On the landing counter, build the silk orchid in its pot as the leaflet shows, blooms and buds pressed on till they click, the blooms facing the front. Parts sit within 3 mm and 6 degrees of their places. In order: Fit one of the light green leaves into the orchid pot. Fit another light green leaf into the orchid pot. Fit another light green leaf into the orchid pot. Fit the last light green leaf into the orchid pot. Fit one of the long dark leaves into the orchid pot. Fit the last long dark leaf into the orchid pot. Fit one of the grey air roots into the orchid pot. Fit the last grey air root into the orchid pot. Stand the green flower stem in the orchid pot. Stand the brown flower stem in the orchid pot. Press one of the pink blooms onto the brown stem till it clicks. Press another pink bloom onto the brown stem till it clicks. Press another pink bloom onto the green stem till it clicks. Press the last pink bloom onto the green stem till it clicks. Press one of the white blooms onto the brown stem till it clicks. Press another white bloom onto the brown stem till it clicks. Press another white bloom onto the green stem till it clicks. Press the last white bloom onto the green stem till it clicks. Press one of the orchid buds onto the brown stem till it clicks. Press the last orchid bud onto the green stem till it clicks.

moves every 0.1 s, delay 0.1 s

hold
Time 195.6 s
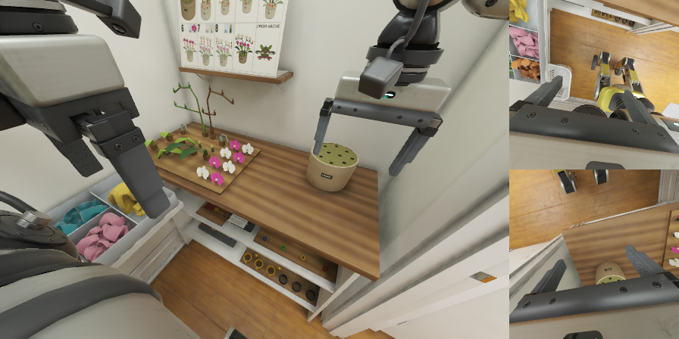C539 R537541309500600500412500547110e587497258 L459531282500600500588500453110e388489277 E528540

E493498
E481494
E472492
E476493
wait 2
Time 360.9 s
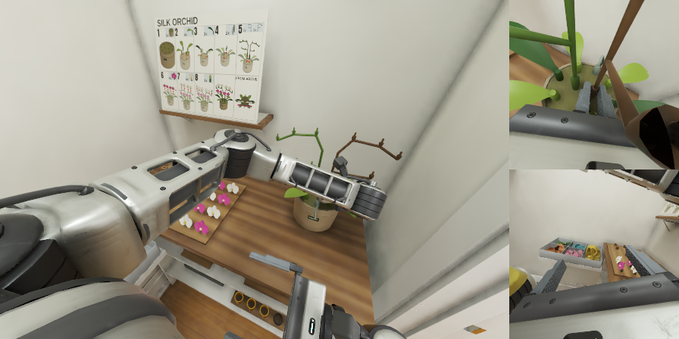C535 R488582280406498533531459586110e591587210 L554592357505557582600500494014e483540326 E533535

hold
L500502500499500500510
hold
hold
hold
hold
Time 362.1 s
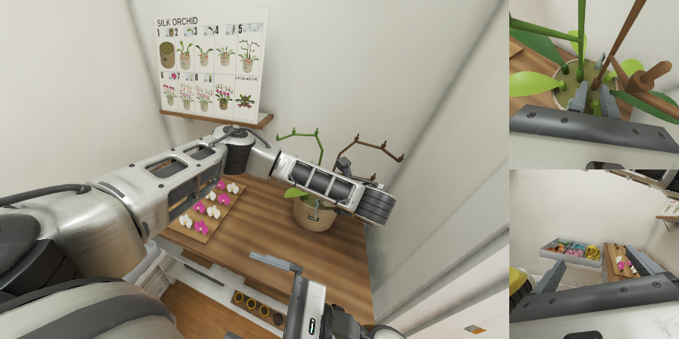C535 R488582280406498533531459586110e591587210 L551587349505558582600500494024e483538327 E533535

L463483481496502500500
L455484487494503500500
L450486493492503499500e449488514
L448488500490503499500
L448490507490504499532
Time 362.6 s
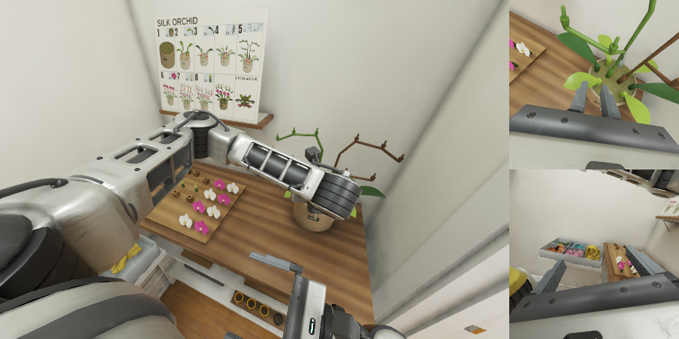C535 R488582280406498533531459586110e591587210 L526579342510567573599497488024e457532334 E533535

L448495514490504499500
L449499518490504499500e426495489
L450504519490504499500e429495482
L450508517491504499500
L450514512491504499500
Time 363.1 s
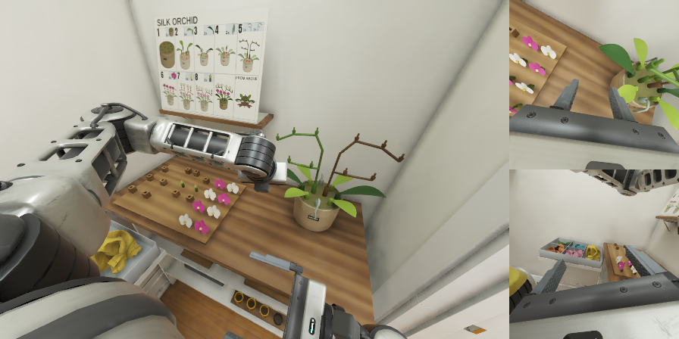C535 R488582279406498533531459586110e591587210 L501578349517578560598493482056e425530330 E533535

L450519505490504499500
L451522496490505499500
L452524489491505499500
L454526483491504499500
L455527480491504499500
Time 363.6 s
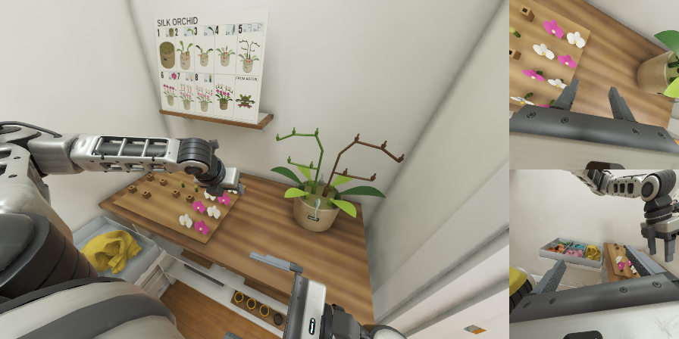C535 R488582280406498533531459586110e591587210 L475590348524587544596486475056e395532310 E533535

L457528478491504499500
L459528476491503499500
L464525478494502499500e483497463
L469521481497501500500
L479516487
